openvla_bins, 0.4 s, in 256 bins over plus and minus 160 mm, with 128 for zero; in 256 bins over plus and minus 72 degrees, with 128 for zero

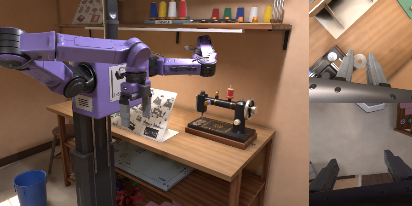R -59 49 844, -1 96 29, 60 -23 77, 94. L 222 -195 1648, -41 87 28, 3 -29 96, 29. Base. Camera 1445, 1 -96 -29

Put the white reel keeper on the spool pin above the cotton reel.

128 128 128 128 128 128 255 199 142 81 128 141 133 0 128 128 128
